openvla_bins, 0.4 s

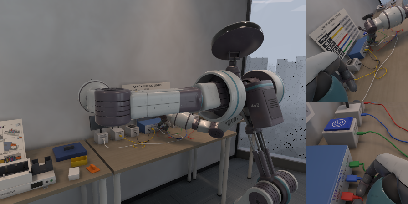R 71 258 1848, -51 68 52, 83 23 52, 0, tips 24 44 133, 27 72 134, 9 54 89. L -261 118 1203, 0 93 36, -30 34 -89, 9, tips 24 -38 133, 26 -80 135, 9 -54 93. Base. Camera 1425, 0 -98 -18

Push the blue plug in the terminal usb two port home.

129 122 123 128 128 128 16 128 128 128 127 131 128 128 128 128 128 128 128 128 128 128 19 128 128 128 128 128 128 128 128 128 128 128 128
